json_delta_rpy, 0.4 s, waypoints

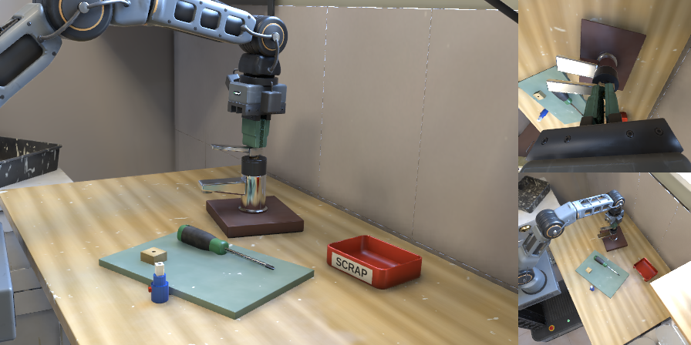R 618 91 1008, -5 1 -100, 96 28 -4, 7. Camera 154 -977 1244, 39 89 -25, 92 -40 2

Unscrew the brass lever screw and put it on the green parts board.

{"arm": {"position": {"x": -0.1, "y": 0.0, "z": -1.0}, "rotation": {"roll": 2.1, "pitch": -1.4, "yaw": 50.7}, "grip": 0.00}}
